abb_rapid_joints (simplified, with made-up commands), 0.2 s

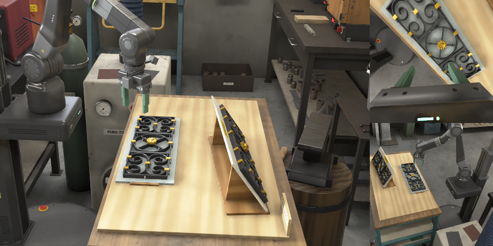R joints 24 29 91 0 60 102, 449 -243 173, 0 0 -100, 81 -58 0, 80. Torso joints 501. Base. Camera 664 -1749 858, -3 90 -44, 100 4 3
MoveAbsJ [23.8,29.2,91.0,0.2,59.5,101.6], v10, fine, tool0;
g_MoveTo 79.7;
Set_torso [501.1];
Set_base [0.0,0.0,0.0];

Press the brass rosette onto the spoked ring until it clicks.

MoveAbsJ [24.5,27.0,91.9,0.1,61.0,101.0], v100, fine, tool0;
Set_base [0.0,0.1,0.0];
